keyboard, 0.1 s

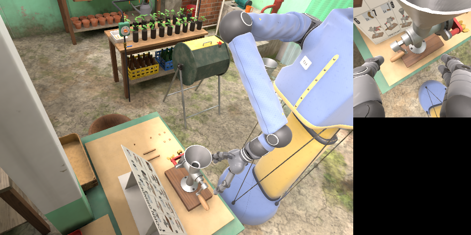R 266 895 516, -48 88 0, 5 2 100, 142, tips 0 -83 176, 15 82 178, -15 82 178. Base. Camera 1964, 7 72 69, 100 -9 0

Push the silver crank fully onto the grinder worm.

> a4 f4 w2 e2 l1
